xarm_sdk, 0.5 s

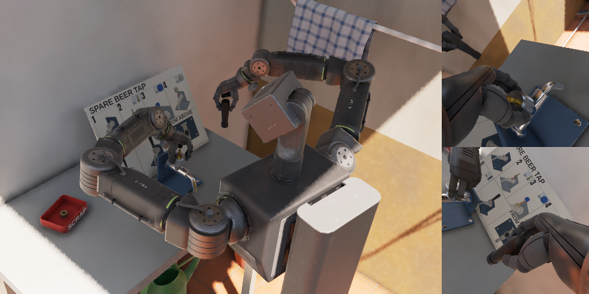R 534 -236 220, 0 0 -100, 79 61 0, 20, tips 13 22 104, 21 56 105, 4 55 105, -9 36 47, -19 35 43. L 502 -28 119, 1 0 -100, 10 99 1, 34, tips 14 -15 105, 20 -61 106, 6 -63 106, -9 -36 47, -18 -35 43. Base. Camera -521 727 1130, 59 -54 -60, -63 -77 6
right.set_servo_cartesian([533.9, -235.8, 220.4, 179.9, 0.0, 127.4])
right.set_gripper_position(214)
right.move_thumb(13.4, 22.5, 104.1)
right.move_index(20.7, 55.8, 105.5)
right.move_middle(4.1, 54.8, 105.1)
right.move_ring(-8.7, 36.0, 47.0)
right.move_little(-18.5, 35.4, 43.1)
left.set_servo_cartesian([501.8, -28.2, 119.4, 179.7, 0.3, 174.1])
left.set_gripper_position(359)
left.move_thumb(13.7, -15.3, 104.7)
left.move_index(20.2, -61.4, 105.5)
left.move_middle(5.7, -62.5, 105.9)
left.move_ring(-8.7, -35.8, 47.2)
left.move_little(-18.4, -35.5, 43.0)
base.move(0.0, 0.0, 0.0)

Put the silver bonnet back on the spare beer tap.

right.set_servo_cartesian([534.1, -235.6, 220.6, 179.9, 0.0, 127.4])
right.set_gripper_position(56)
right.move_thumb(13.8, 34.5, 101.0)
right.move_index(19.4, 49.2, 103.7)
right.move_middle(4.6, 50.0, 103.6)
right.move_ring(-9.1, 36.4, 47.3)
right.move_little(-18.2, 35.4, 43.1)
left.set_servo_cartesian([502.5, -27.8, 119.9, 179.6, 0.4, 221.5])
left.set_gripper_position(445)
left.move_thumb(12.5, -11.8, 104.7)
left.move_index(19.9, -65.9, 105.6)
left.move_middle(5.7, -66.0, 105.7)
left.move_ring(-8.9, -35.1, 46.8)
left.move_little(-18.1, -35.5, 43.1)
base.move(0.0, 0.1, 0.0)
